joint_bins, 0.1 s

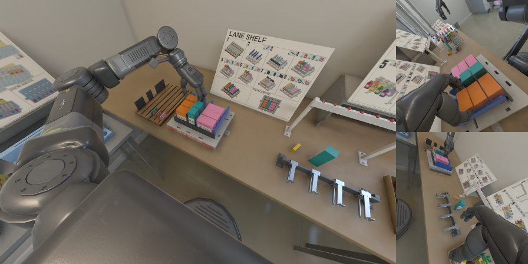R joints 95 107 -69 120 119 -76 -29, 295 -402 209, 0 1 -100, 71 70 1, 79, tips 15 0 124, 24 94 126, 6 94 125, -10 40 66, -21 39 60. L joints 79 60 -68 87 116 -84 -65, 463 287 111, -1 1 -100, 2 100 1, 46, tips 15 -17 124, 24 -78 125, 6 -78 125, -10 -43 56, -22 -42 51. Torso joints 269. Base. Head 29 52. Camera 85 36 498, 49 30 -82, 49 -87 -3

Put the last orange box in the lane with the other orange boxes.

128 128 128 128 128 128 128 210 128 128 128 128 128 128 128 128 128 128 128 128 128 128 128 128 128 128 128 128 128 127 119 128 132 128 128 125 128 128 126 128 128 128 128 128 128 128 128 128 128 128 128 128
